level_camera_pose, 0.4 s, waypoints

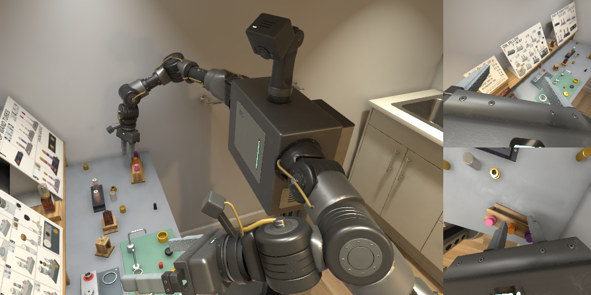R -414 858 1236, -11 98 -15, -79 1 61, 42. L -88 420 314, -88 42 23, 39 36 85, 110. Base. Camera 978, 2 55 84, 100 -3 0
R396715559489598485421501561042 L478605328412542523539536585110 B500500500

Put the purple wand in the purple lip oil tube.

R401714573502600500411501545042 L478605329
